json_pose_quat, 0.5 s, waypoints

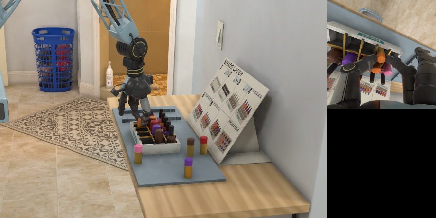R 636 -55 86, 16 8 -98, -21 98 5, 19, tips 0 -23 175, 30 97 176, 0 19 177, -30 95 176. Camera 105 -1649 738, 34 88 -34, 94 -35 4
{"arm": {"position": [0.636, -0.055, 0.086], "rotation": [0.085, -0.103, 0.991, 0.034], "gripper": 0.019, "thumb": [0.000, -0.023, 0.175], "index": [0.030, 0.097, 0.176], "middle": [0.000, 0.019, 0.177], "ring": [-0.030, 0.095, 0.176]}}

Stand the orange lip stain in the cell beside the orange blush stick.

{"arm": {"position": [0.636, -0.055, 0.084], "gripper": 0.021, "thumb": [0.000, -0.024, 0.175], "index": [0.030, 0.096, 0.176], "middle": [0.000, 0.021, 0.177], "ring": [-0.030, 0.094, 0.176]}}
